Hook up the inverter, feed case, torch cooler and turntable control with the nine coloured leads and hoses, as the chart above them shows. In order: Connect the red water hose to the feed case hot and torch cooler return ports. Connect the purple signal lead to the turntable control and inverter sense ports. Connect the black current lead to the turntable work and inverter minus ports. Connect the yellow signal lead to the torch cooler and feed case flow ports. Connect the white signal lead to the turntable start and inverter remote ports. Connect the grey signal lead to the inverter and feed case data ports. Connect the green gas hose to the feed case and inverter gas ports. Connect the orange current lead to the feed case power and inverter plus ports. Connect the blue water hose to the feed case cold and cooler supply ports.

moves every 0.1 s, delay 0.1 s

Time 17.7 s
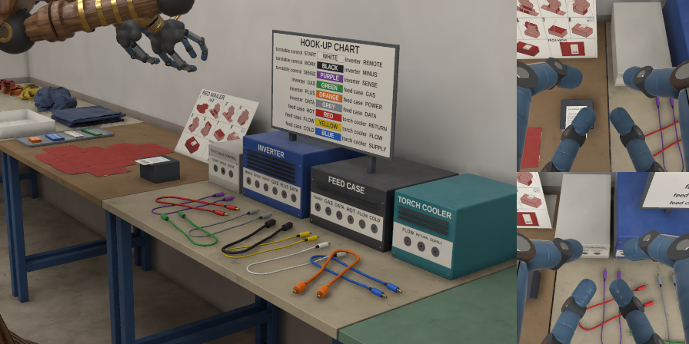C516 R445584896557569545505552415047t500458679i542500679m500524679r476500679e442523768 L409584945560569541580448471048t500542679i542500679m500475679r475500679e287529983

hold
R499499499
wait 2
R499500499 L499500499
R499503499 L499503499
R499507499e501510502 L499507499e502511500
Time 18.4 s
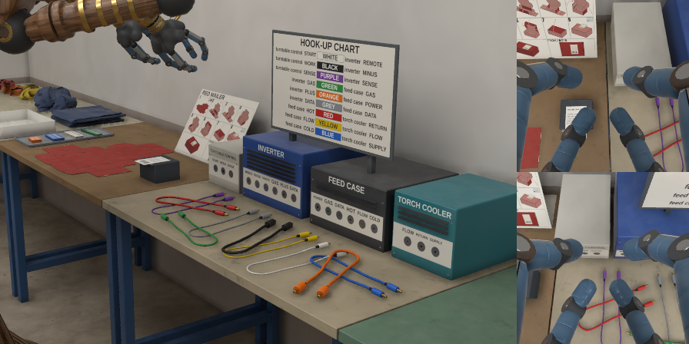C516 R445584896557569545505552415047t500458679i542500679m500524679r476500679e443524768 L409584945560569541580448471048t500542679i542500679m500475679r475500679e287530983

R499512500e500515502 L499512499e502516500
R499516500e500519502 L499516499e502520500
R499519499e501522502 L499519500e502521500
R499522499e501523502 L499522500e502522500
R499522499e501523502 L499522499e502523500
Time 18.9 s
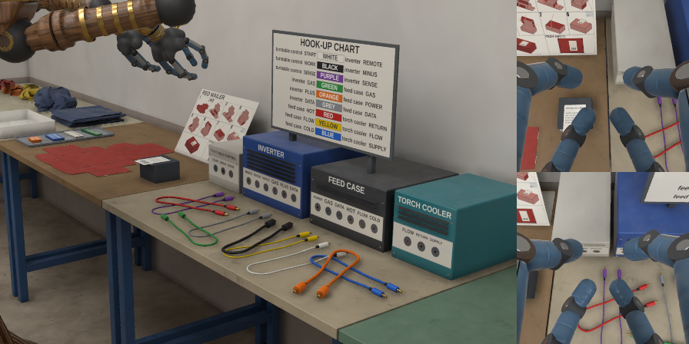C516 R445593896557569545505552415047t500458679i542500679m500524679r476500679e443534768 L409593945560569541580448471048t500542679i542500679m500475679r475500679e287540983

R499518499e500520502 L499518499e502521500
R499517499e500519501 L499517499e502519500
R499519499e500521502 L498519499e501520500
R499520499e500522502 L499520499e501522500
R499520499e500523502 L499520499e502523500
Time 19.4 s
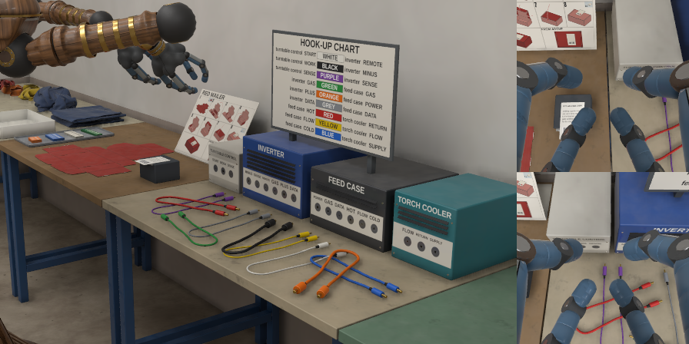C516 R445604896557569545505552415047t500458679i542500679m500524679r476500679e443544768 L409604945560569541580448471048t500542679i542500679m500475679r475500679e287551983

R499519499e500522501 L499519499e502522500
R499519499e500522501 L499519499e501522500
R499520499e501524502 L499520500e501523500
R499518499e501521502 L499518500e501521500
R499517499e500519502 L499517499e502519500
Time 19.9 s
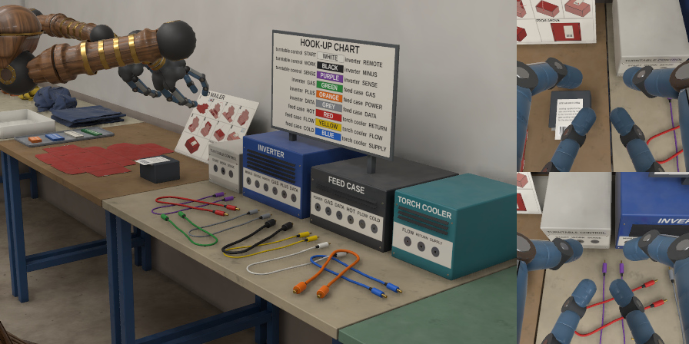C516 R445615896557569545505552415047t500458679i542500679m500524679r476500679e443555768 L409615945560569541580448471048t500542679i542500679m500475679r475500679e287562983

R499517499e500520502 L499517499e502519500
R499517499e500520502 L499517499e502520500
R499517500e500519502 L499517499e501520500
R499519500e500521502 L499519499e501521500
R499519499e500522501 L499519499e501522500
